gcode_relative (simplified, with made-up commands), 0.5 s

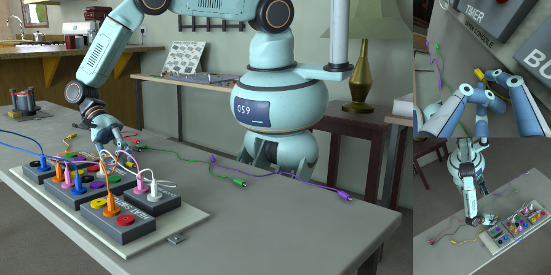R 471 -98 726, -6 76 -64, 5 -64 -77, 22, tips 0 29 102, 13 6 146, -13 6 146. Base. Camera 977 729 1068, -67 -68 -28, -71 70 -1

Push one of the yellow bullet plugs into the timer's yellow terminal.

G91 G1 X0.0 Y0.0 Z0.0 A0.0 B0.0 C0.0 S0.0
M100 (index) -18.3 -11.0 -10.6
M100 (middle) 18.2 -12.4 -10.5
